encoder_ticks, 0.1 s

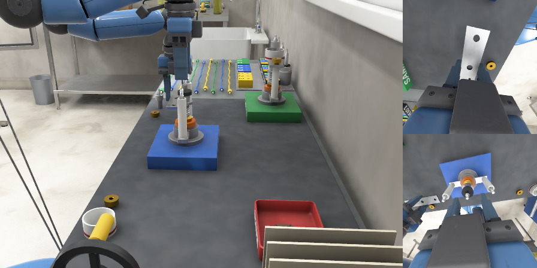R joints -22 38 70 0 -107 22, 606 -3 1068, 0 0 -100, -1 -100 0, 49. L joints 2 20 75 0 -95 -92, 559 233 933, 0 0 -100, -100 0 0, 40. Torso joints 830. Base. Camera 705 -886 1288, -6 92 -39, 100 6 -1
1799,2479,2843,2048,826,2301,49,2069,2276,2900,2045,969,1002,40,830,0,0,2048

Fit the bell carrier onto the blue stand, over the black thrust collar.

1826,2437,2930,2049,778,2274,49,2032,2291,2968,2045,885,1038,32,831,0,0,2048
